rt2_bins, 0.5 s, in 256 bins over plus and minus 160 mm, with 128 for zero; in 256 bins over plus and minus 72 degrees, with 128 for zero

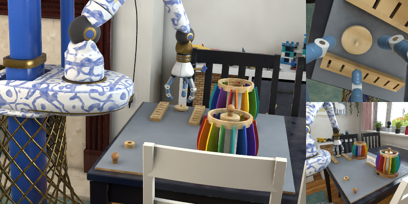R 378 273 65, 0 1 -100, -8 -100 -1, 68, tips 0 -43 146, 36 21 146, -36 21 146. Base. Camera 632 -1666 640, -18 94 -29, 98 20 4

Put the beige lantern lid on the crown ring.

0 130 129 99 128 128 128 131 128 128 128 128 128 128 128 128 128 128 128 128
